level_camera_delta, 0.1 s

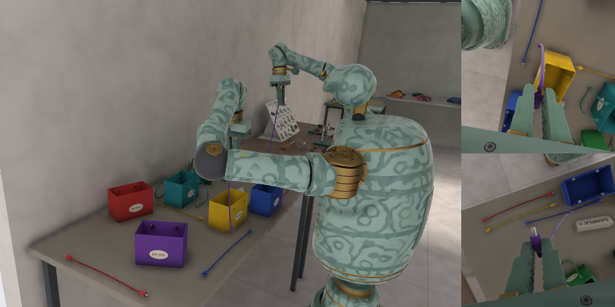R 239 254 1530, 14 99 -8, -56 1 -83, 11. L 29 358 1075, 8 99 13, -90 1 44, 11. Base. Camera 688, 2 31 95, 100 -6 0

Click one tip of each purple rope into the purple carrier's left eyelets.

R491500435499534500489 L496461491501501500489 B500500500
